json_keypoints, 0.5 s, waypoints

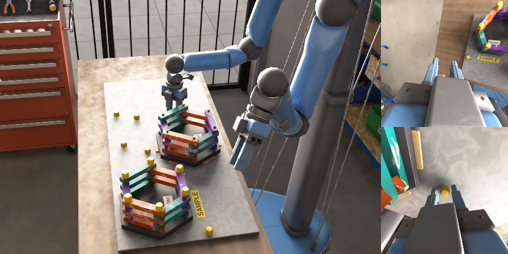R 472 -150 911, -1 0 -100, 71 -71 -1, 35. L 425 516 1228, 41 36 -84, 1 -92 -39, 32. Base. Camera 744 1328 2020, -18 -76 -62, -98 19 4
{"right": {"points": [472.8, -150.6, 1031.2, 452.4, -130.9, 911.4, 491.3, -169.8, 911.0]}, "left": {"points": [375.2, 473.3, 1328.3, 424.9, 492.3, 1217.7, 424.3, 540.2, 1237.8]}, "base": [0.0, 0.0, 0.000]}

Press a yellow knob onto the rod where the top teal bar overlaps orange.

{"right": {"points": [471.8, -149.2, 1027.4, 465.0, -142.9, 907.3, 479.2, -157.1, 907.4]}, "left": {"points": [375.2, 473.4, 1328.3, 425.0, 492.4, 1217.7, 424.3, 540.3, 1237.8]}, "base": [0.0, 0.1, 0.000]}
